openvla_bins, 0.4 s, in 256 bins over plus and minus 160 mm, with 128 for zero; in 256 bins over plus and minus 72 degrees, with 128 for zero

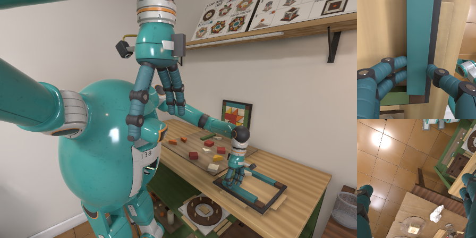R -33 -3 304, 0 96 29, 40 -26 88, 126, tips 0 -75 146, 12 74 147, -12 74 147. L 244 292 758, -8 98 20, -78 7 -63, 25, tips 0 22 145, 12 -20 147, -12 -20 147. Base. Camera 534, 0 -96 -28

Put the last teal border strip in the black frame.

128 128 128 128 128 128 255 128 128 128 128 128 128 128 128 128 128 134 128 130 128 129 20 128 132 129 128 126 128 128 126 128 128 128 128
